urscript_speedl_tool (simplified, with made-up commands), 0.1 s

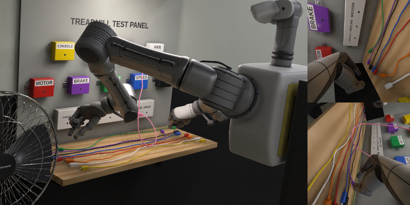R 151 531 2001, -22 71 67, -96 -1 -30, 8, tips 16 33 134, 17 68 136, 7 46 80, -11 44 71. L -245 478 1555, -51 70 -49, 69 0 -72, 9, tips 16 -32 134, 16 -69 135, 7 -47 80, -11 -44 71. Base. Camera 588, 2 21 98, 100 -10 0

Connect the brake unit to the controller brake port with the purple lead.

right: speedl(in_tool([-0.063, 0.047, 0.071, 0.00, 0.00, 0.00]), a=5)
right: rq_move(235)
right: set_thumb([0.000, 0.000, 0.000])
right: set_index([0.000, 0.000, 0.000])
right: set_middle([0.000, 0.000, 0.000])
right: set_ring([0.000, 0.000, 0.000])
left: speedl(in_tool([0.071, -0.209, 0.091, 0.00, 0.00, 0.00]), a=5)
left: rq_move(231)
left: set_thumb([0.000, 0.000, 0.000])
left: set_index([0.000, 0.000, 0.000])
left: set_middle([0.000, 0.000, 0.000])
left: set_ring([0.000, 0.000, 0.000])
set_base([0.000, 0.000, 0.00])
